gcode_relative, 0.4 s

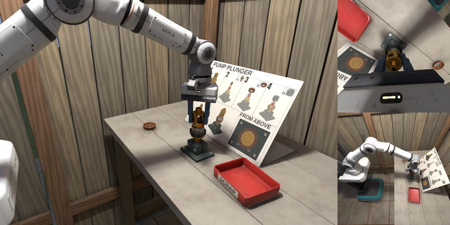R 728 -52 131, 0 0 -100, -70 72 0, 41. Camera 304 -634 463, 43 81 -39, 88 -47 -1

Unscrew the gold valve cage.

G91 G1 X-0.5 Y0.3 Z1.7 A0.0 B0.0 C47.7 S30.0
